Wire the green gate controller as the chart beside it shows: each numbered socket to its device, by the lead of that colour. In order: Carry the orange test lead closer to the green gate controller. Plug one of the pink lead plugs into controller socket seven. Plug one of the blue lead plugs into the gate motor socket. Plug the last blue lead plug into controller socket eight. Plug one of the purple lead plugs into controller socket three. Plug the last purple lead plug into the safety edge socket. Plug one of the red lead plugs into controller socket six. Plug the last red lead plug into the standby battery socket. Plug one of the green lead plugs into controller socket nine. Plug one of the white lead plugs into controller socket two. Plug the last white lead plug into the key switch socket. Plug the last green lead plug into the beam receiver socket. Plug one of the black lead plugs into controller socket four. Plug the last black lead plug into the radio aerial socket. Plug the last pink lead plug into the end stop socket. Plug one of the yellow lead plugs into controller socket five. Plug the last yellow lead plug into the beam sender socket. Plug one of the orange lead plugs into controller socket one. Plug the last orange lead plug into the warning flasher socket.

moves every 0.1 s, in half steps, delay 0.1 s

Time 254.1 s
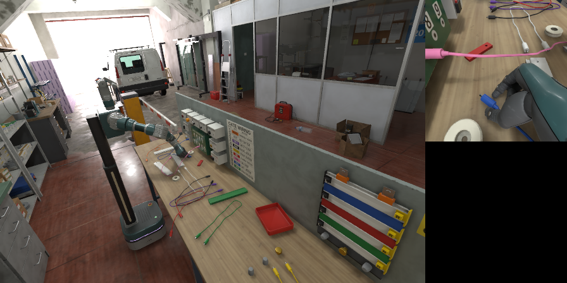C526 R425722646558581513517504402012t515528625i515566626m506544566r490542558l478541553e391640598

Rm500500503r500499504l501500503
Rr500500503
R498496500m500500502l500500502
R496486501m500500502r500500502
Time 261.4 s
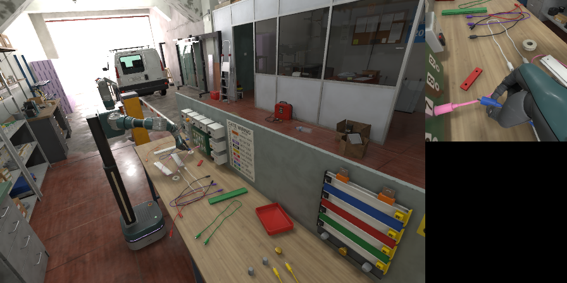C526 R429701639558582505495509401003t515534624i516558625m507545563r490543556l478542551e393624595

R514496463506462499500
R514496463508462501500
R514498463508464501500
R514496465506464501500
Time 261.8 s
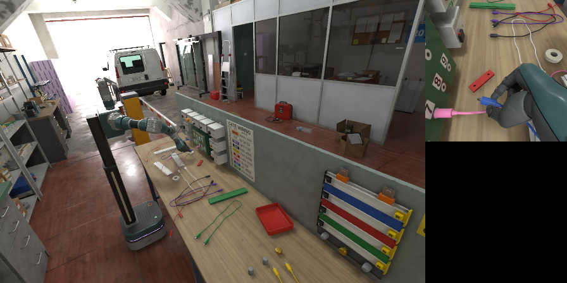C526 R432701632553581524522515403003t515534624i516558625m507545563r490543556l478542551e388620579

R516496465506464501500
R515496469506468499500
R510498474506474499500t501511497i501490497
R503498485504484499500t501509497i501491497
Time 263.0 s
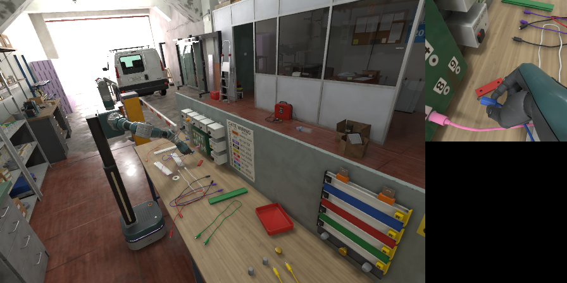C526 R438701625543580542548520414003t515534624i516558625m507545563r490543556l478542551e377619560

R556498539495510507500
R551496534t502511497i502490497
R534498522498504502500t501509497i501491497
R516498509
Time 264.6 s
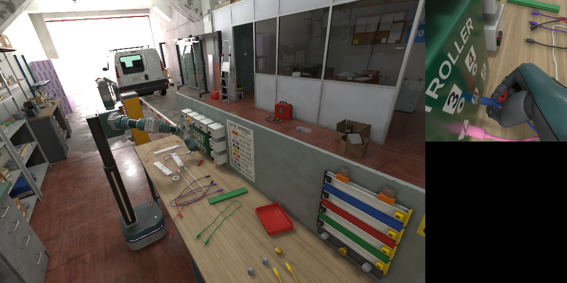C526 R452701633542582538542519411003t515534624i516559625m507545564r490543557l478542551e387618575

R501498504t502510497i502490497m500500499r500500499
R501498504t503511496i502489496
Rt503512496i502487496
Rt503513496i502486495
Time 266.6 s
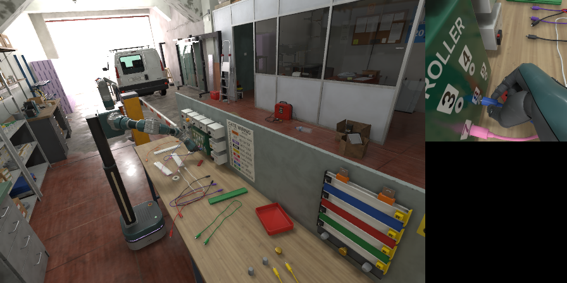C526 R452702634551576540541520411002t514535623i516558625m507545563r490543556l478542551e386620574

hold
hold
R505494505497500505500t506517494i503483493
R505492505494500511500t506519493i503481493
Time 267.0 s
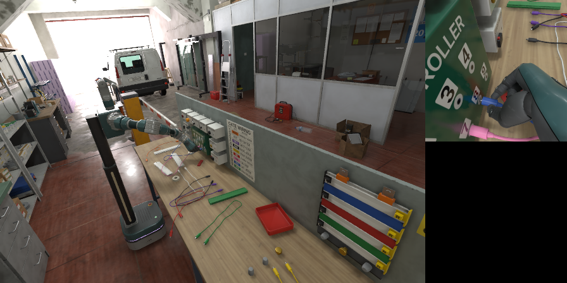C526 R452702634553575539541517411002t514535623i516558625m507545563r490543556l478542551e387621576

R507490507491500516500
R509490506490500514500r500501500e509484519
R508494509496500509500
R508496509i504480492
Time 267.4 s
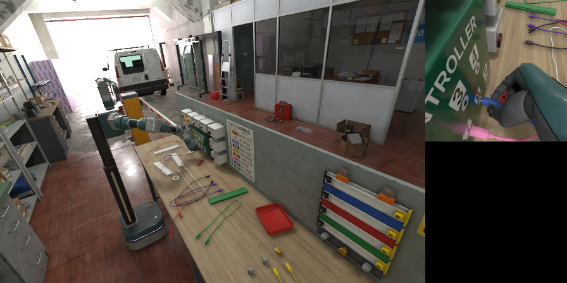C526 R453701634545582534540515409001t514536623i516558625m507545563r490543556l478542551e388618578

hold
R505496505
hold
hold
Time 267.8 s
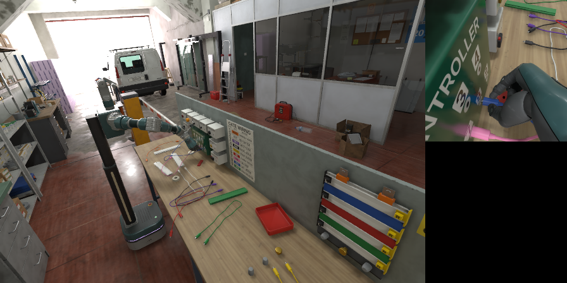C526 R453701634544583534539516409000t514537623i519558626m507545563r490543556l478542551e389618579

Rt508517494i500480491
Rt505510497i499486495
R501498506t501502499i501498499
R494500503t497495501i503506502
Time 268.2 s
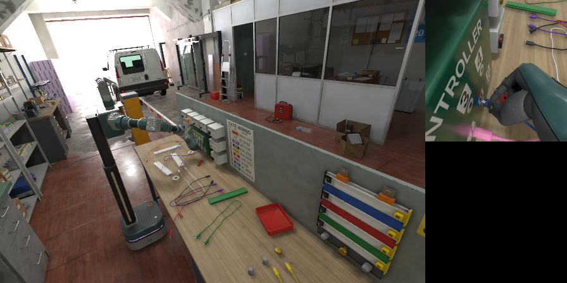C526 R454701635545583534539516409000t517541622i517553624m507545563r490543556l478542551e389618579

Rt497494501
R491502497500494500500t498494501i501506501
R477510488504482501500t499495500i500504500
R469518483508478501500i500505500
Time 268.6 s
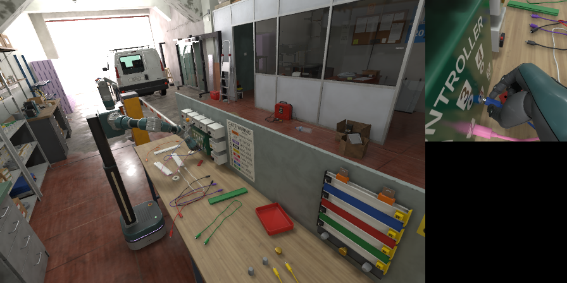C526 R453701635543583536542516411003t514535623i520560626m507545563r490543556l478542551e388618579

R474526490506486501500t500498500i500504500
R488524502m500500501
R497514507t501498501i498501500m500499505r500500503l500500503
Rt501497501i497501500m500499506r500498506l501498505
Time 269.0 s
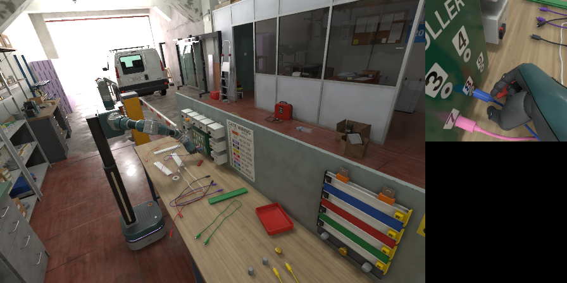C526 R449706633539582542550520415008t514532623i519565626m507545563r490543556l478542551e386620573

Rt501497501m500500506r500496505l500499503
Ri498500500m499500506r500498505l500498504
Rm499499505r500499504l501498503
Rt500501501i498499500m500499504r500500504l501499504
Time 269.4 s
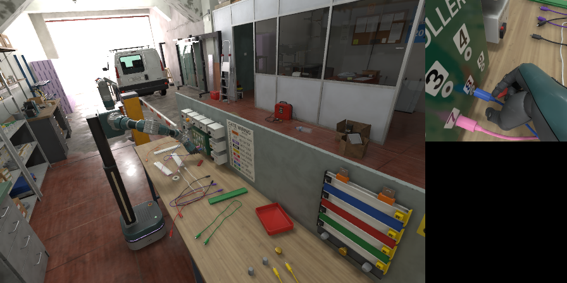C526 R449706633540582542550520415011t515529624i516566626m506544571r490540563l478540557e386620573

Rt500504501i499495500
hold
Rt500506500i501494500
Rt500506500i501494500
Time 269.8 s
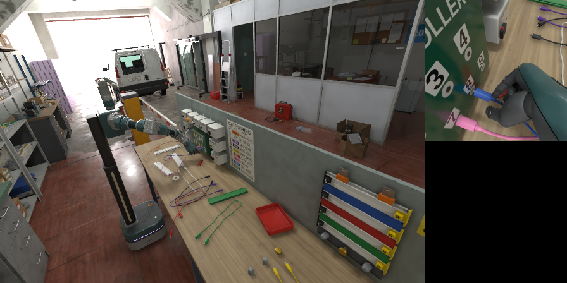C526 R449706633540582542550520415005t515532625i515561626m507543574r490540566l479539560e386620573

Rt500506500i501494500
Rt500506500i500494500
Rt500506499i500494499
Rt501505498i501494498
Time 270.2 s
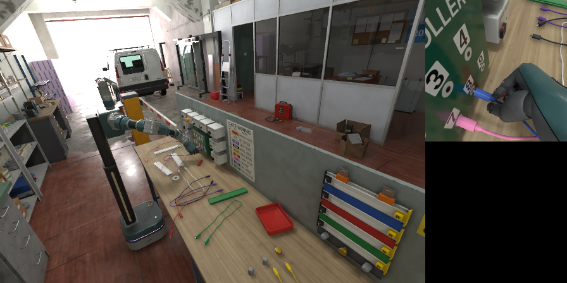C526 R449706633540582542550520415000t515539625i516555626m507543574r490540566l479539560e386620573

R495496497t501511496i502489496m500500498r500500498l500500498
R493494495498502500500t501506498i501495498m500500497r500500497l501500497
R495492495i501494498m500500497r500500497
R498492500t501512496i502488496m500500497r500500497l500500497
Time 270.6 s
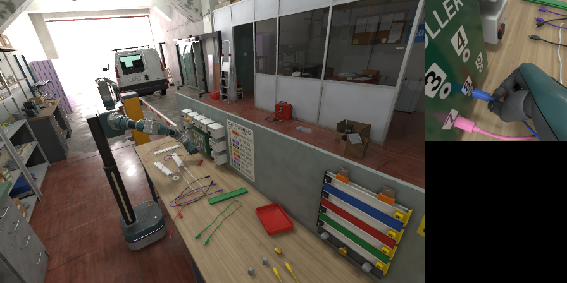C526 R449706633540582541549519415000t515541624i517552625m507543572r490540564l479539557e385620573

R503492504t502518493i503483493m500500497r500500497
R505496505m500500497r500500497l500500498
R507498507t502515495i502485494m500500497r500500497l501501498
R508500509t503516494i503484493m500500497l501501498
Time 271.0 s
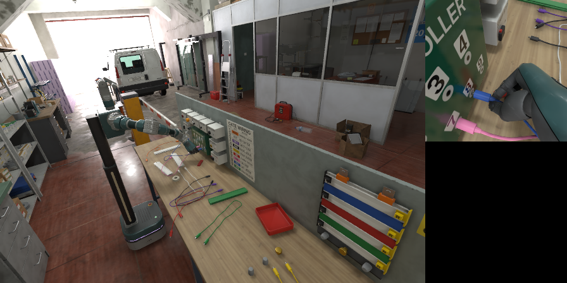C526 R450705633540582541549519415000t513543624i517551625m507543568r490540560l479539555e386619573

R507500507t503515495i503485494m500500497r500501497l500501498
R507498507t503515494i503483493m500500497l500501498
R507498507t504516493
R506498509t504515494m500501498r499501499l500501499
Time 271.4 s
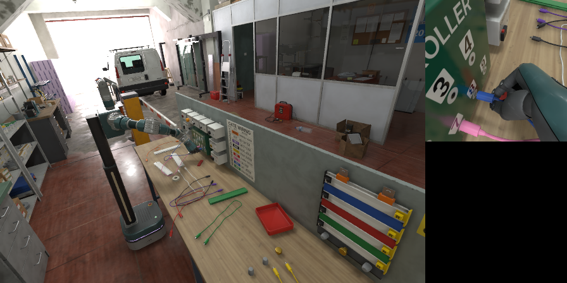C526 R451706633540582541548519414000t512545623i520552626m507544565r491541557l479541552e386619574

hold
R504496509m500501499r499501499
Rr500501499
Rr500502499
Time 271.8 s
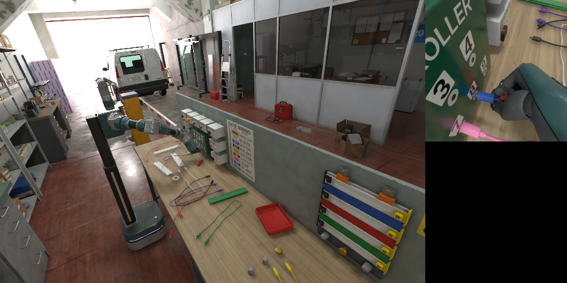C526 R452706633540582541548519414000t512546623i520552626m507545563r490542557l478542551e387620575

R502496510
hold
R507496515500496500500
R510496521502496500500i500482492
R510498521502496500500
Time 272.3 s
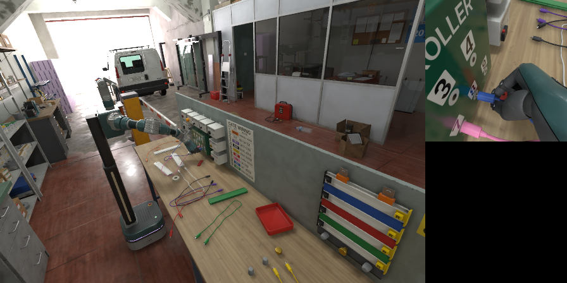C526 R452706634539582541548519415000t511546623i520552626m507545563r490543556l478542551e387620575

R509498519
hold
hold
hold
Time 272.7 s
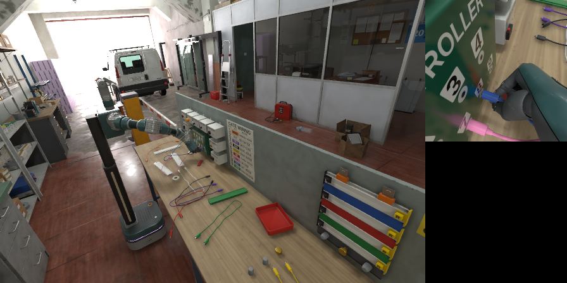C526 R453706636539582542549520415000t508546622i517551625m507545563r490543556l478542551e387620577

hold
R498496502500500498500
R491498497
R484500493
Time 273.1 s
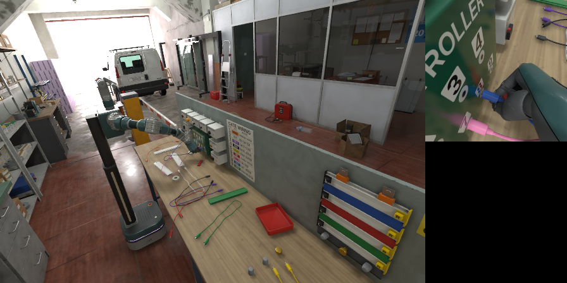C526 R453706636539582542549520415000t509546622i517551625m507545563r490543556l478542551e387620576

R480500491
R482498491i503483493
R489494494
R498494498t507511496i502487494e503490504
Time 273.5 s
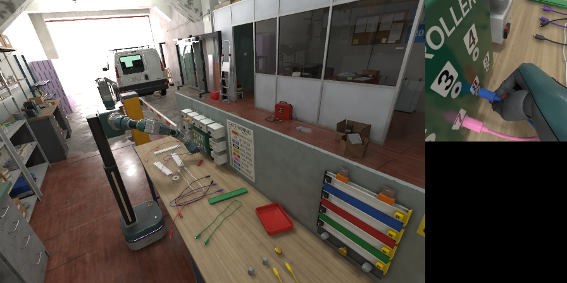C526 R451706635539582542550519415000t509545623i517550625m507545563r490543556l478542551e386620574

R505494503t507513495i502485493e503496508
R507496505t507514495e503498506
R507498505
R508498509
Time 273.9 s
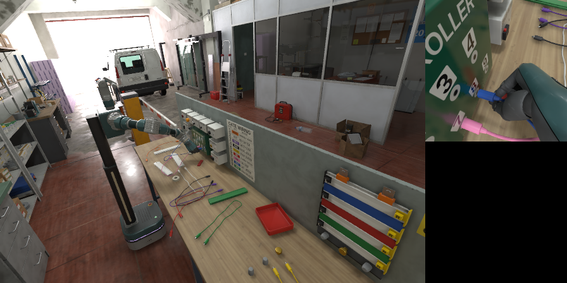C526 R451706634539582542549519415000t508546623i517549625m507545563r490543556l478542551e386619575

R508498511
R508498509
R508496509
R508496509
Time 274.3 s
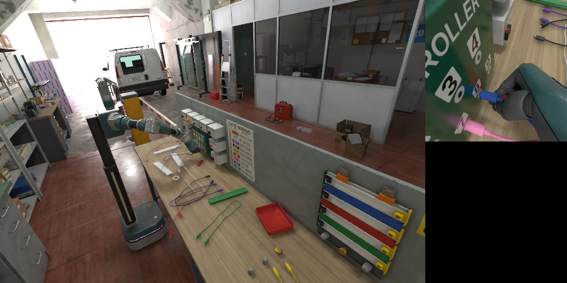C526 R452706635539582542549519415000t508546622i517549625m507545562r490543556l478542551e387619576

R510496508
R510496508
hold
hold
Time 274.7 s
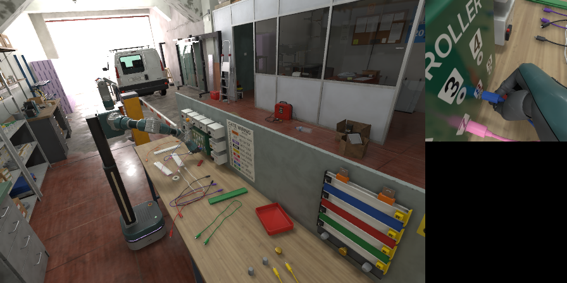C526 R453706635539582542549519415000t507546622i517548624m507545562r490543556l478542551e387620577

R510492508
R512488510502500500500
R512486510
R512486510500500500500
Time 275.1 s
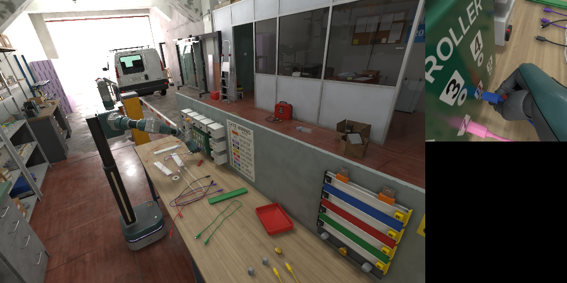C526 R453706635539582542549520415000t506547622i517548624m507545562r490543556l478542551e387619577

hold
R512490512
hold
hold
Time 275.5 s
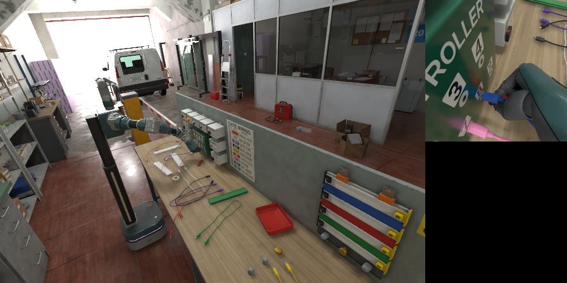C526 R453705635539582541549520415000t506547622i517547624m507545562r490543556l478542551e388619577

R517492513
R519492517
R522494520502498498500
R522498520
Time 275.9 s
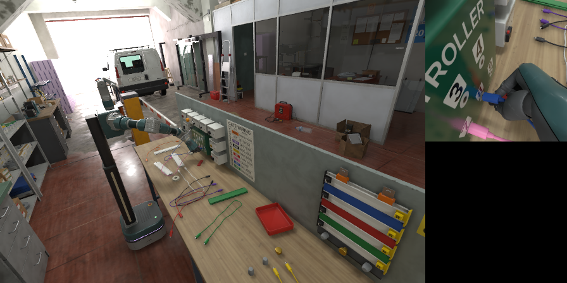C526 R454705635539582541548520415000t505548621i517547624m507545562r490543556l478542551e388619577

R522498520
hold
hold
hold
R524494522
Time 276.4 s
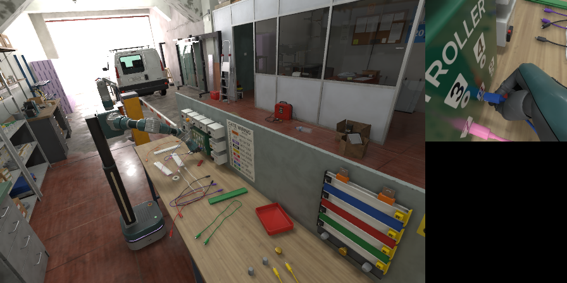C526 R454705635540582542549520415000t505548621i518546623m507545561r490543556l478542551e388620578

R529492525
R526492522
R524490522
hold
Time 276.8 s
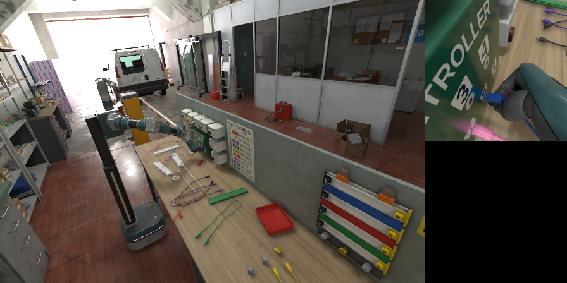C526 R455705636540582542549520415000t506547622i518546623m506545559r490543556l478542551e388620579

R522490522
hold
hold
R516492520t510511497i502491496
R511494516498498502500t510509497
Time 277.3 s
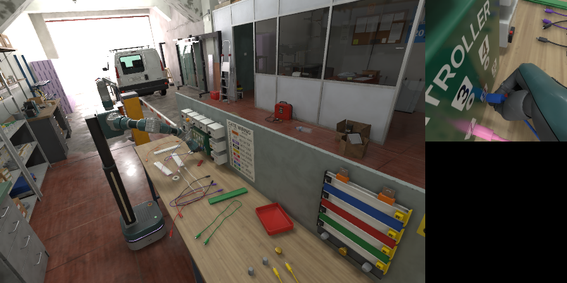C526 R455705636540582542549520415000t506547622i518546623m506545559r490543556l478542551e388620579

R502498514i501492497
R494498511t509508498i499492497
R487498506t508507498
R484498503i500491496
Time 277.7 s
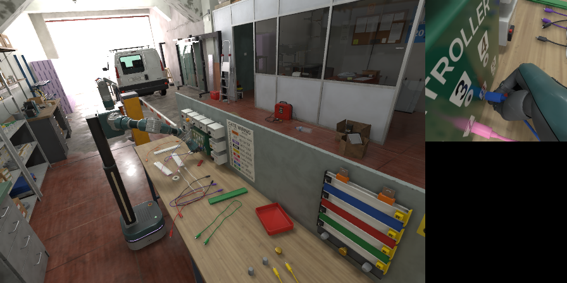C526 R454706636539582541549520415000t508547622i518548625m507545559r490543556l478542551e388620578

R486496502t508507498
R490494502500498498500
R494494501i501493497
hold
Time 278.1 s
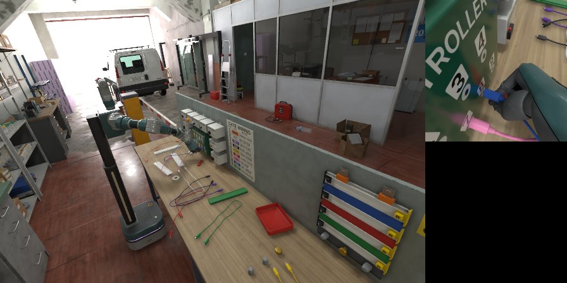C526 R453706636539582542550520415000t508548622i518547624m507545561r490543556l478542551e388620577

R496498501 B500500500
hold
hold
hold
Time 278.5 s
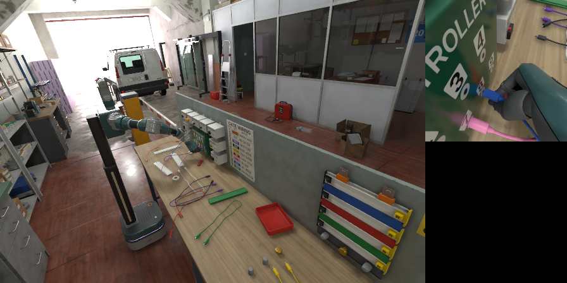C526 R453706636539582542550520415000t508548622i518547624m507545561r490543556l478542551e388620577

hold
Rt508501500i500497499m500500503r500499501l500500501
Rt507490502i498509501m500499504r500498504l501498503
Rt507481503i497518502m500499509r500499506l501497505
Rt508480503i498520501m500498509r500498508l501498506
Rt505486502m499500511
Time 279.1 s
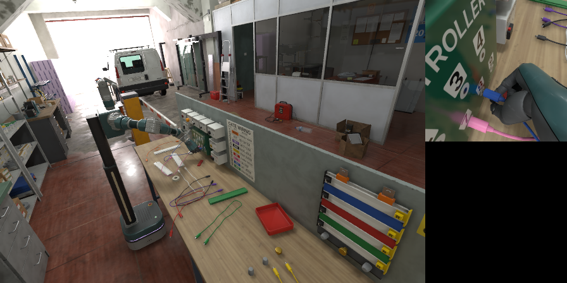C526 R452706636539582542550519416000t513536624i516558625m507543567r490541561l479539555e387620577

Ri500505500m499501508l500500503
Rm499501505r500500502
Rr500500501
R497498494
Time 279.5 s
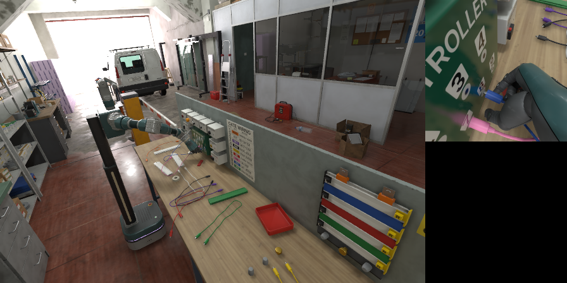C526 R453706637539582542550519416013t515527625i516567625m506544576r490540566l479539559e388620577

R498496490
R496490489503502495500m500500499
R494484491507504493500
R495480493505504493500
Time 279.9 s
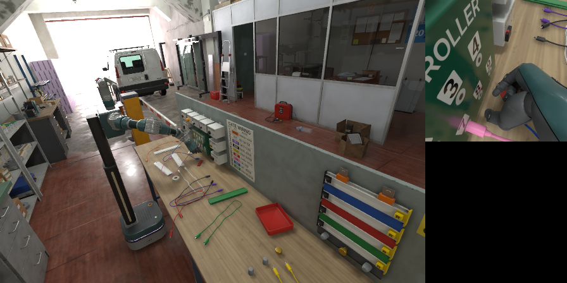C526 R453705635541581543550520415014t515526625i516567625m506543575r490540566l479539559e387620575

R495480493
R495486497
hold
hold
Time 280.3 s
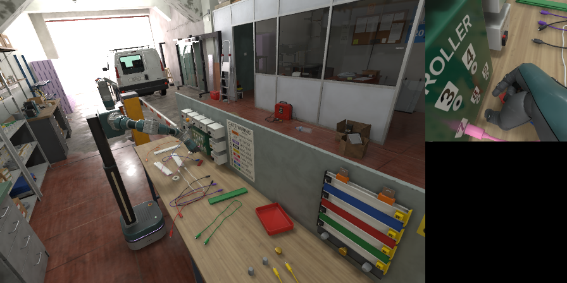C526 R452702633543579543549520415013t515526625i516567625m506543575r490540566l479539559e385619572

R475500486t500499500i499501500
R452504470498500498500t500498500i499502500
R431520453491502494500
R426534452482504489500i500501500
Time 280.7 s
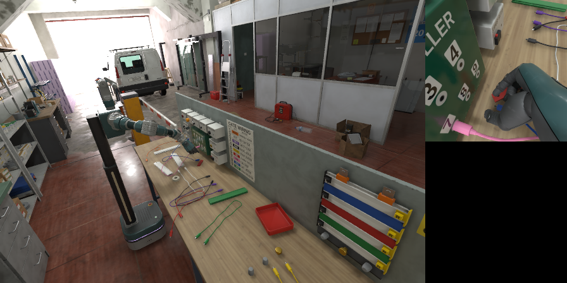C526 R446703629544579542549518415015t515525625i515568626m506543575r490540566l479539559e383619568

R441538464480504489500
R462530478484504491500m500500499e509510515
R480518491491502494500e508502513
Re503500504
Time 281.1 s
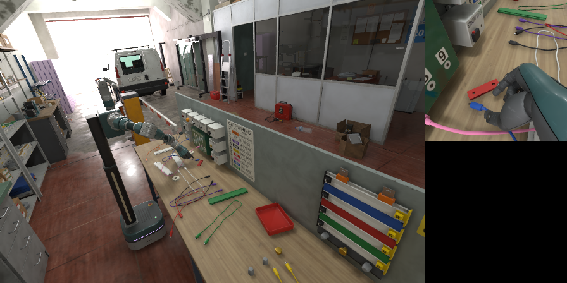C526 R436710622551581531547504412016t515525625i515568626m506544575r490540566l479539559e382622567

R496498499498500500500
R498498498
hold
R501502504t500502500i500499500
